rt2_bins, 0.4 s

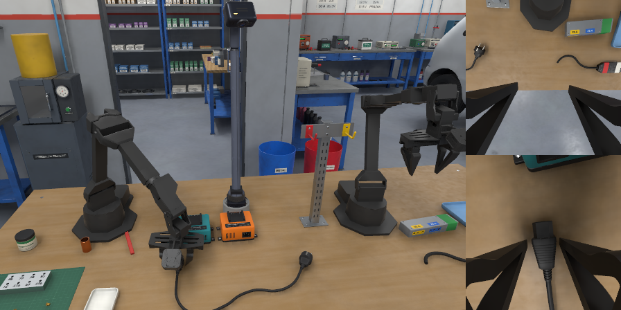R 279 -186 15, -14 -5 -99, 1 100 -5, 42. L 301 472 321, 0 5 -100, -5 100 5, 66. Camera 1010 -51 695, -91 3 -41, 4 100 0

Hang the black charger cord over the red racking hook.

0 136 135 156 147 115 171 94 128 128 128 128 128 128 0
